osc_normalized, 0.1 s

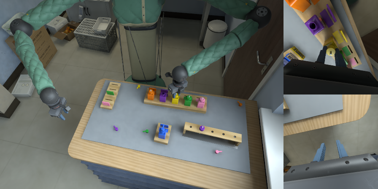R 798 -429 140, 0 0 -100, 98 -17 0, 36. L 641 253 115, 0 0 -100, -53 85 0, 27. Base. Camera 1351 107 1159, -56 -6 -82, -3 100 -5

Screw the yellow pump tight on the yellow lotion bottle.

[0.000, 0.000, 0.000, 0.000, 0.000, 0.000, 0.35, 0.000, 0.000, 0.000, -0.002, 0.001, -0.341, 0.63, 0.000, 0.000, 0.000]
